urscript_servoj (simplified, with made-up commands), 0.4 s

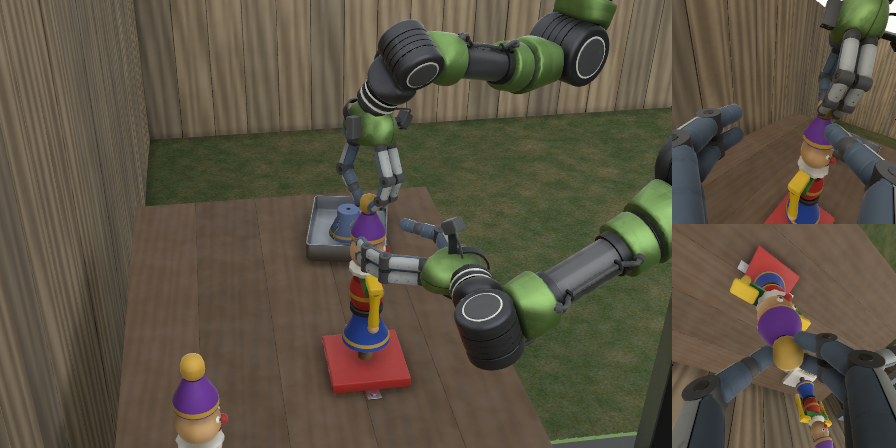R joints -28 16 92 -29 -91 -102, 556 1 324, 4 22 -97, -64 76 14, 17, tips 0 -16 144, 12 18 146, -12 19 146. L joints 17 8 64 84 -108 -20, 549 120 327, 62 -79 0, -79 -62 0, 75, tips 0 47 145, 12 -46 147, -12 -46 147. Torso joints 836. Base. Camera 774 1148 991, -12 -84 -52, -99 14 0
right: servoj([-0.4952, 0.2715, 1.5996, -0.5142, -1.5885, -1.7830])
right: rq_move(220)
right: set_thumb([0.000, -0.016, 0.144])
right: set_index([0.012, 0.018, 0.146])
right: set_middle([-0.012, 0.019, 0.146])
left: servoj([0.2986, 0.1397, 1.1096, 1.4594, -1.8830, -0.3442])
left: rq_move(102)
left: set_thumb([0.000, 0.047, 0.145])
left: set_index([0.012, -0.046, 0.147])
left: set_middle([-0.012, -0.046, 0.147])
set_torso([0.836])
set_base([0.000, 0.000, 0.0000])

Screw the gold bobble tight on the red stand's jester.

right: servoj([-0.5359, 0.3306, 1.5161, -0.6129, -1.8513, -1.3289])
right: rq_move(246)
right: set_thumb([0.000, -0.017, 0.144])
right: set_index([0.012, 0.019, 0.146])
right: set_middle([-0.012, 0.020, 0.146])
left: servoj([0.2976, 0.1426, 1.1047, 1.4589, -1.8817, -0.3453])
left: rq_move(100)
set_base([0.000, 0.000, 0.0001])
